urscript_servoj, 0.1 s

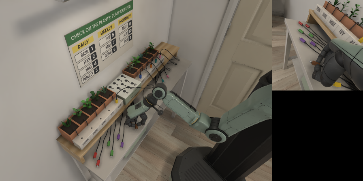R joints 62 12 104 26 -87 -27, 422 -411 20, 8 11 -99, 89 -46 2, 0, tips 22 41 128, 25 67 130, 8 53 82, -14 49 74. Torso joints 580. Base. Camera 733 48 884, -39 -57 -72, -83 56 0
servoj([1.0892, 0.2135, 1.8191, 0.4554, -1.5175, -0.4648])
rq_move(255)
set_thumb([0.022, 0.041, 0.128])
set_index([0.025, 0.067, 0.130])
set_middle([0.008, 0.053, 0.082])
set_ring([-0.014, 0.049, 0.074])
set_torso([0.580])
set_base([0.000, 0.000, 0.0000])

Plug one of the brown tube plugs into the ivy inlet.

servoj([1.0313, 0.1969, 1.9426, 0.3453, -1.5195, -0.5121])
set_thumb([0.024, 0.052, 0.122])
set_index([0.026, 0.057, 0.125])
set_middle([0.008, 0.053, 0.078])
set_ring([-0.014, 0.050, 0.071])
set_base([0.000, 0.000, -0.0001])
